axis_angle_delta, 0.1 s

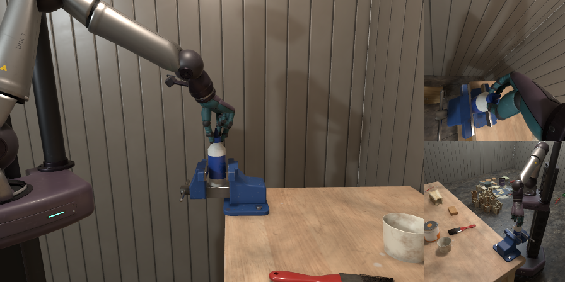R 152 537 208, 0 1 -100, -13 99 1, 19, tips 15 29 124, 25 62 125, 6 63 124, -10 43 56, -22 42 51. Camera 798 -53 393, -73 65 -22, 67 74 -3

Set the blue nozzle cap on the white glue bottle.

position: 0.0 -0.2 -0.2; rotation: -0.92 0.04 -0.38 0.4; gripper: 1.9; thumb: 0.0 -0.2 0.0; index: 0.0 0.2 0.0; middle: 0.0 0.2 0.0; ring: 0.0 0.0 0.1; little: 0.0 -0.1 0.1
